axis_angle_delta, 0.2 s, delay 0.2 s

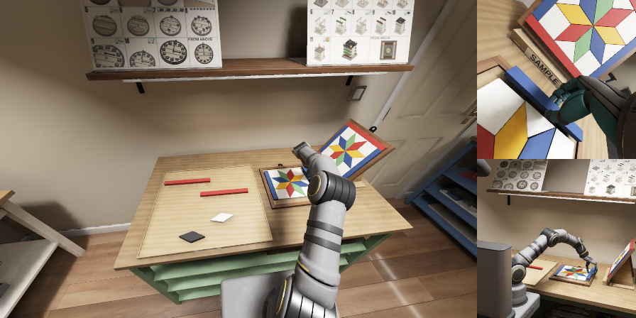R 546 -301 44, -1 0 -100, -1 -100 0, 17, tips 13 24 104, 20 53 105, 5 54 105. Base. Camera 25 147 644, 76 -10 -64, -12 -99 0

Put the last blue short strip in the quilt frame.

position: 0.2 0.7 -0.9; rotation: -0.13 0.11 -0.99 0.3; gripper: 0.3; thumb: 0.1 0.8 -0.2; index: -0.1 -0.5 -0.1; middle: 0.0 -0.3 -0.1
